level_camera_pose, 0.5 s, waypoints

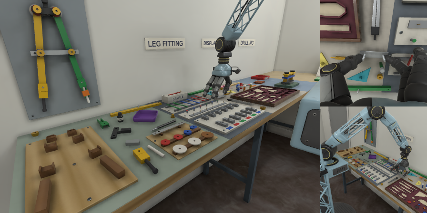R 361 262 980, 0 100 0, -81 0 -58, 56, tips 0 -40 168, 30 112 167, 0 39 174, -30 112 167. Camera 297, -1 33 95, 100 4 0
R590565495500600500419500442056t500500500i500500500m500500500r500500500

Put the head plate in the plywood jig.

R574552485500600500419500442041t500508498i500486508m500487497r500486508
